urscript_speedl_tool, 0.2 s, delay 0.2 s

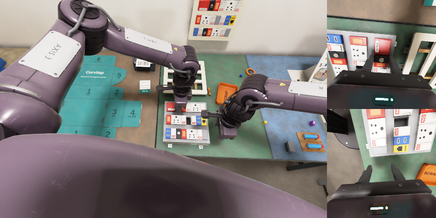R 225 621 215, 0 100 0, 4 0 100, 56. L 70 646 352, 0 100 0, 5 0 100, 44. Base. Camera 711, 0 89 46, 100 0 0

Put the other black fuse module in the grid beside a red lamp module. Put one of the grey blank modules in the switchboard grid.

speedl(in_tool([0.000, 0.000, 0.000, 0.00, 0.00, 0.00]), a=5) # right
rq_move(126) # right
speedl(in_tool([0.000, -0.001, 0.030, 0.00, 0.00, 0.00]), a=5) # left
rq_move(176) # left
set_base([0.000, 0.000, 0.00])
